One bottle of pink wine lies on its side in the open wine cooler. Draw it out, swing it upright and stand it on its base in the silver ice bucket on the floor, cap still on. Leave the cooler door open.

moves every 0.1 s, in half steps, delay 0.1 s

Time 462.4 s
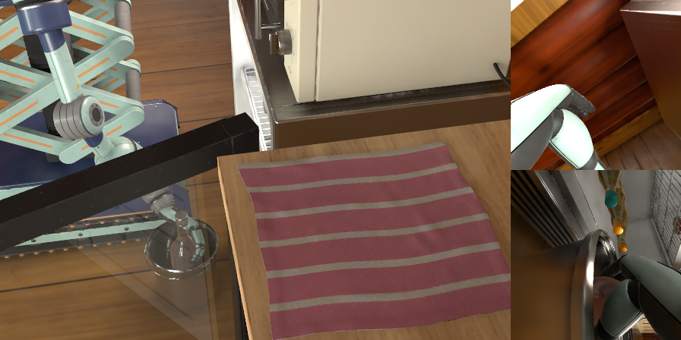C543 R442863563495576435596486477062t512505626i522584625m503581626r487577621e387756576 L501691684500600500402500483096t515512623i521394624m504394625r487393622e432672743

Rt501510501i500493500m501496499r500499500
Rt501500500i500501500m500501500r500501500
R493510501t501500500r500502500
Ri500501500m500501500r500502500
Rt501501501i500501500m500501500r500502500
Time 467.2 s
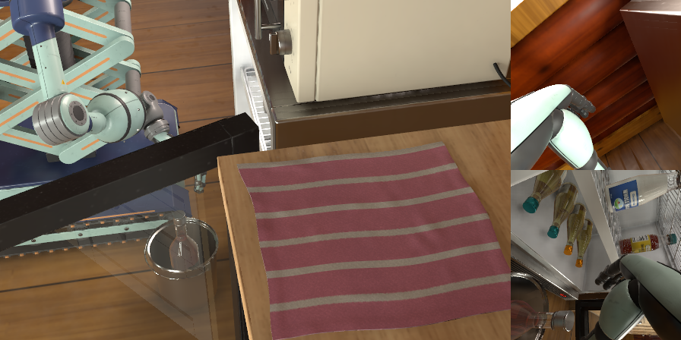C543 R442810575494576435597488477092t515493624i521600625m504601625r487601622e386734547 L501691684499600500402499483096t515512623i521394624m504394625r487393622e432672743

hold
hold
hold
hold
hold
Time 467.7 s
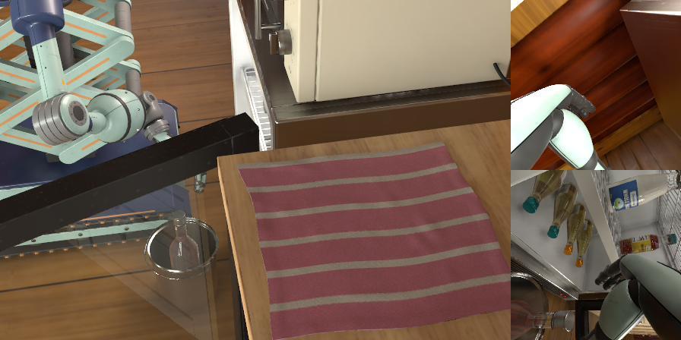C543 R442810575494576435597488477092t515493624i521600625m504601625r487601622e386734547 L501691684499600500402499483096t515512623i521394624m504394625r487393622e432672743

done
